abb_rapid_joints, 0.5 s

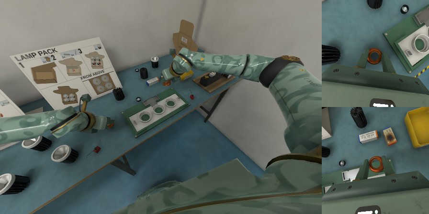R joints 89 48 -87 100 -143 70 28, 629 -220 108, 56 12 -82, 22 -98 0, 37. L joints 102 44 -116 122 -150 61 50, 496 129 53, 45 -26 -85, -50 -87 0, 36. Torso joints 270. Base. Camera 165 -24 497, 58 -20 -79, -33 -94 0
T_ROB_R: MoveAbsJ [89.2,48.1,-87.4,99.7,-142.9,69.8,27.9], vmax, fine, tool0;
T_ROB_R: g_MoveTo 36.9;
T_ROB_L: MoveAbsJ [102.3,43.8,-116.1,122.0,-149.6,60.5,50.0], vmax, fine, tool0;
T_ROB_L: g_MoveTo 36.5;
Set_torso [269.6];
Set_base [0.0,0.0,0.0];

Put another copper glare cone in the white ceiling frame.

T_ROB_R: MoveAbsJ [89.2,48.1,-87.4,99.8,-142.8,69.8,27.9], vmax, fine, tool0;
T_ROB_R: g_MoveTo 31.4;
T_ROB_L: MoveAbsJ [104.0,23.6,-111.1,113.4,-145.1,67.8,53.6], vmax, fine, tool0;
T_ROB_L: g_MoveTo 30.4;
Set_base [0.1,0.0,0.0];
